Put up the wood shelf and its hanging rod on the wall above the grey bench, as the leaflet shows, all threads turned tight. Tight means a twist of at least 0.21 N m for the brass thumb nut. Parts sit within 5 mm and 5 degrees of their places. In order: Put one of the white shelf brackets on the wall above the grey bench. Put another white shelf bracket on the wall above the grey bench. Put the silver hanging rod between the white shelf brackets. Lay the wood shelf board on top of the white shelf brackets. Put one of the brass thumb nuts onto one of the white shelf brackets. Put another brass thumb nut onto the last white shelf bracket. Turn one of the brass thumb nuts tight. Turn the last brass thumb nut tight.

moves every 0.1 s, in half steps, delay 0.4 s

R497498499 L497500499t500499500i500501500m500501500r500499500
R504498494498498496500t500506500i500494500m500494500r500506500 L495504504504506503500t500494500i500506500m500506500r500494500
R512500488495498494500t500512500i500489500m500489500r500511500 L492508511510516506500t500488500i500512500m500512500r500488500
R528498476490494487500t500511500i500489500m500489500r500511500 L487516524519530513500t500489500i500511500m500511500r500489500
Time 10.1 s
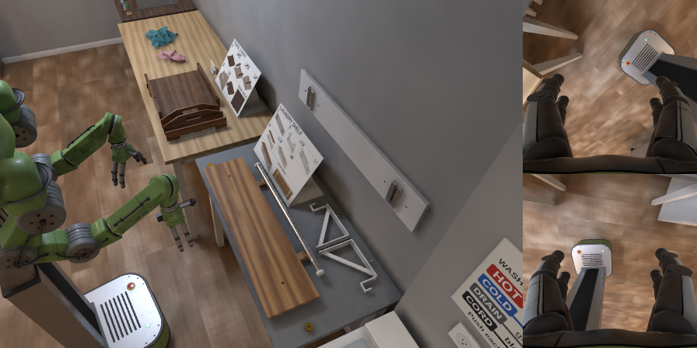C547 R429782436501600501553501415126t518426647i518574647m482574647r482426647e366746400 L369780508503600498460499408126t518574647i518426647m482426647r482574647e303746478

R545498463482492482500t500509499i500490499m500490499r500510499 L482526537527546520500t500491500i500511500m500511500r500489500
R562494453478488477500t500506500i500489500m500489500r500511500e505502502 L486530549535562528500t500494500i500511500m500511500r500489500e504520503
R576490446474486473500t500505500i500489500m500489500r500511500 L491526560540576534500t500495500i500511500m500511500r500489500
R581482442471484467500t500505500i500488500m500488500r500512500 L499518563543582539500t500495500i500511500m500511500r500489500
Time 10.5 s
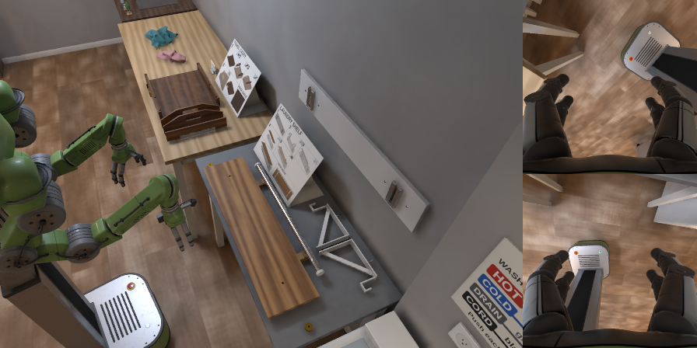C547 R432782434504600498554497416113t518435647i518565647m482565647r482435647e366746400 L368782510499600503452502412113t518564647i518436647m482436647r482564647e303746478

R582474444468484466500t500507500i500489500m500489500r500511500 L507510561542582542500t500493500i500511500m500511500r500489500
R581468446468484466500t500508500i500489500m500489500r500511500 L519500553542582542500t500492500i500511500m500511500r500489500
R580460449468484466500t500508500i500488500m500488500r500512500 L530492545541582545500t500492500i500511500m500511500r500488500
R580452453467482467500t500509500i500488500m500488500r500512500 L542486538542582546500t500491500i500512500m500512500r500488500
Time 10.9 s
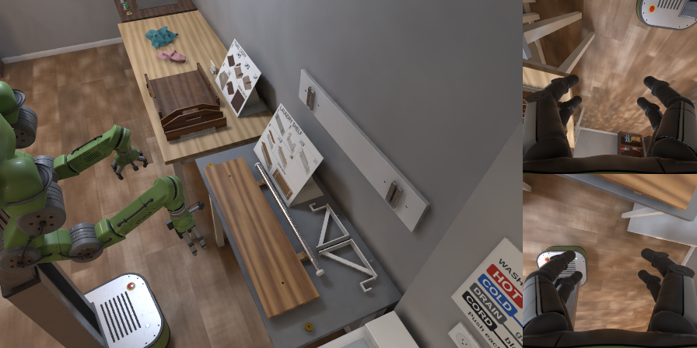C547 R444781425519597485559477422094t518443647i518553647m482553647r482447647e368747401 L366787520487595528420507440093t518557647i518447647m482447647r482553647e304749479

R580448458467482467500t500509500i500488500m500488500r500512500 L552482531543582548500t500491500i500512500m500512500r500488500
R575442462467482467500t500509500i500495500m500495500r500505500 L561478517541578549500t500491500i500505500m500505500r500495500
R572436466465482468500t500511500i500495500m500495500r500505500 L570474507544578550500t500489500i500505500m500505500r500495500
R571430473463480469500t500512500 L577474494546576551500i500501500m500501500r500499500e492500502
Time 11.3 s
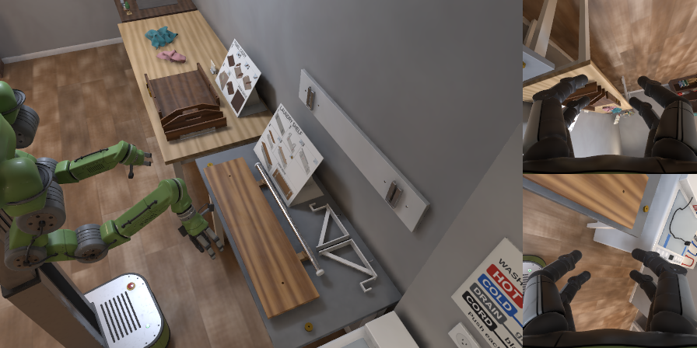C547 R465773411546582466558444441068t518454647i518537647m482537647r482463647e371750402 L371787535489574567402482503068t518546647i518462647m482462647r482537647e303752479

R568426479462480467500t500508498i500485496m500485496r500515496 L583474483549574552500t500492498i500516496m500516496r500484496
R565422487462478467500t500501500i500499500m500499500r500501500 L587474468551572551500t500497500i500502500m500502500r500498500
R561418493460478468500t500504499i500496499m500496499r500504499 L588474456553572550500t500494499i500506499m500506499r500494499
R555414500460478468500t500501501i500506502m500506502r500494502 L589476445555570551500t500498500i500494501m500494501r500506501
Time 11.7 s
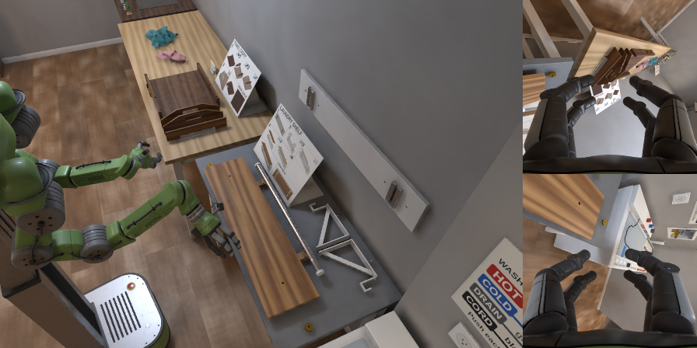C547 R482760403567560456549420466046t518467647i518529647m482529647r482471647e374752403 L386781539511549587431441542047t518533647i518471647m482471647r482529647e302754479

R553414508460478468500i500504501m500504501r500496501 L588478434559568550500
R547416515459476469500 L585480422563566548500t500501501
R541418525458476471500 L580482413568564545500
R535420532458476471500 L576484404571562542500
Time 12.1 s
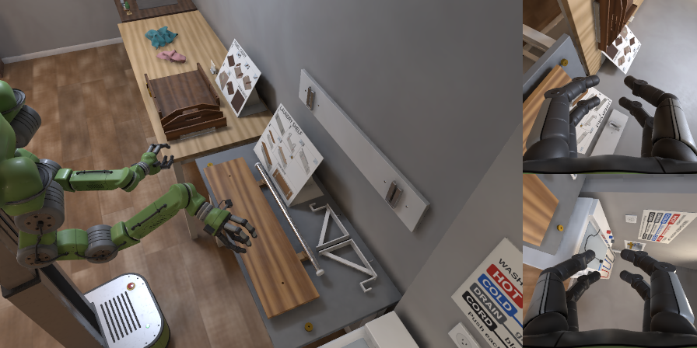C547 R497743401584530454532405497034t518473646i518523646m482523646r482477646e378753404 L406775531543526587484408535033t518526646i518478646m482478646r482522646e302754479

R529422537458476471500e518512500 L569488399573560538500e506488499
R523428544457476474500e515504499 L562490393577558536500e506488499
R519434549457476474500 L554492390582556532500e508494498
R512442554457474474500 L546494387584556527500
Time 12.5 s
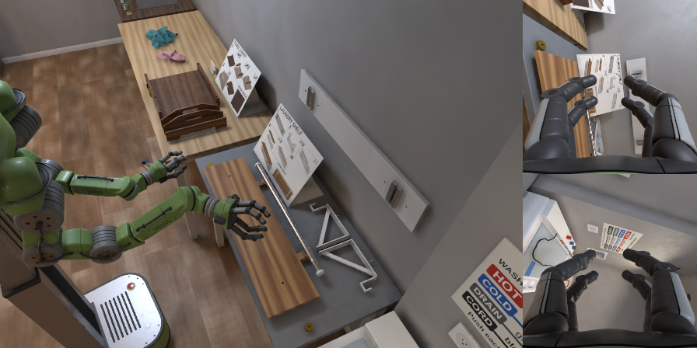C547 R508724405594499465510405529038t518473647i518527647m482527647r482473647e381754404 L425771514573509567525404486038t518527647i518473646m482473646r482527646e303755479

R508448558456474477500 L538496389585554521500
R503456563457476479500 L532498394587552516500
R500464564457476479500 L526498397589550511500
R496476566457474480500 L519500405589546506500
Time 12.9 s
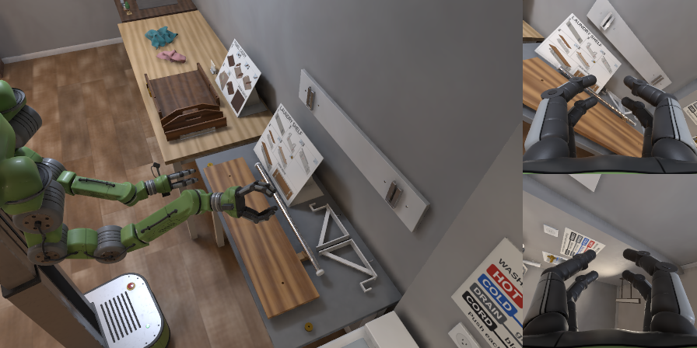C547 R514709415595473485486419557038t518473647i518527647m482527647r482473647e385754404 L439769490594501535528439426038t518527647i518473646m482473646r482527646e305753479

R492484566456474481500e516494497 L514502414587544501500e508508498
R489492565456474481500 L508502428577540499500
R488502568455474484500 L507504435579538498500e513572498
R483510568453474485500 L504500443581536493500e519532498
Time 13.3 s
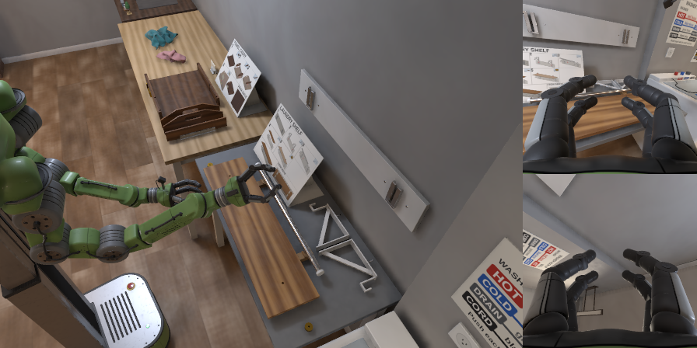C547 R515701427591460509467441574038t518473647i518527647m482527647r482473647e387753404 L446769469600500504504492400038t518527647i518473646m482473646r482527646e308753479

R480520565451474486500 L502500444581538488500
R476530560448472485500 L500502449587540483500
R473538555448472485500 L500502458590542479500
R474550548449472486500 L501504469589542478500
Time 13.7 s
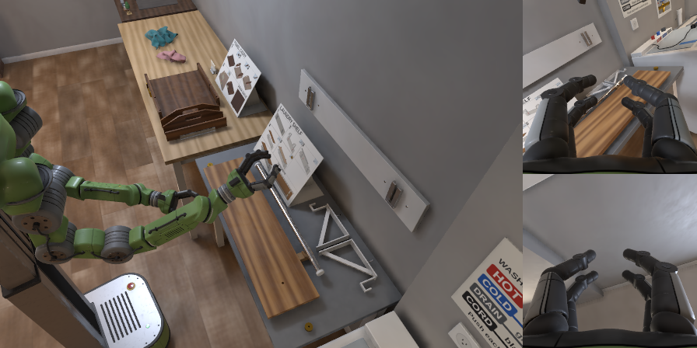C547 R513700445580457542445476580038t518473647i518527647m482527647r482473647e391753403 L448771451597507475476553419038t518527647i518473646m482473646r482527646e311762478

R471560542448472489500 L502504481588542476500
R470570534447470490500 L502504495589542473500
R469574524445470491500 L500502504589542473500
R469580510445470491500 L501504517589540473500
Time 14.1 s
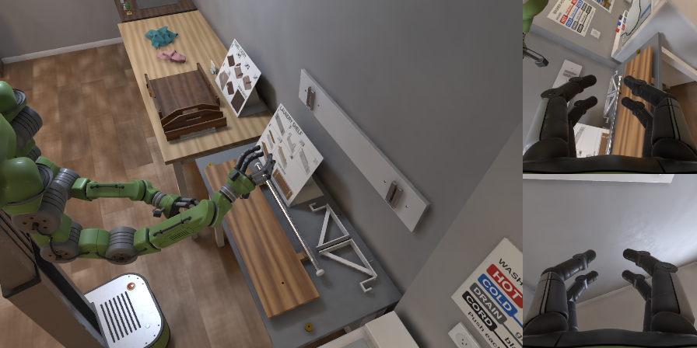C547 R508707458565470570430512570038t518473647i518527647m482527647r482473647e395753402 L449772440588518456470592476038t518527647i518473646m482473646r482527646e316765478

R469588499446470493500 L502502528589540473500
R469592486444472493500 L503500539589542473500
R468590475444472493500 L503496549587544474500
R469586464445472497500 L505494562588544476500
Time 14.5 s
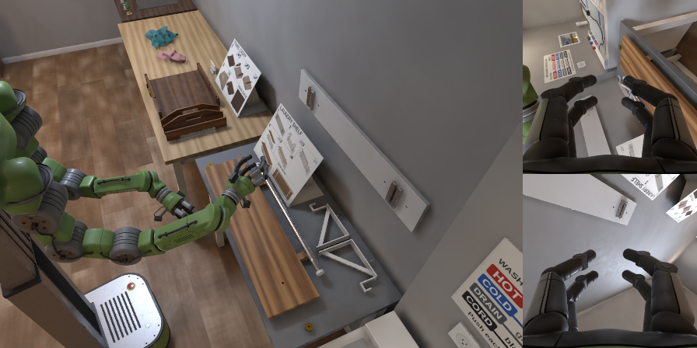C547 R502724465547497588420540544038t518473647i518527647m482527647r482473647e399752401 L449774439578534447492589546038t518527647i518473646m482473646r482527646e323766478

R471584452446474499500 L504492573590544479500
R474580441448474498500 L500488584590544484500
R475574434449474500500 L498482594589544487500
R480562434453478500500 L494480596582542492500
